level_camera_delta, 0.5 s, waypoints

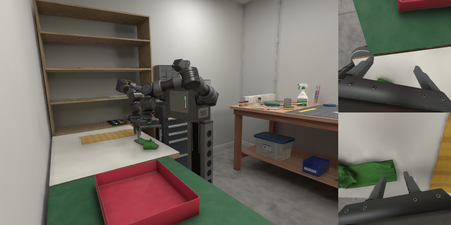R -263 401 1445, 0 100 0, -70 0 71, 49. L -122 334 1053, 0 100 0, -99 0 -17, 110. Base. Camera 461, -1 17 99, 100 3 0

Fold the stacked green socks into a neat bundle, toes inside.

R504544494492506492500 L500499501500501500500 B500500499
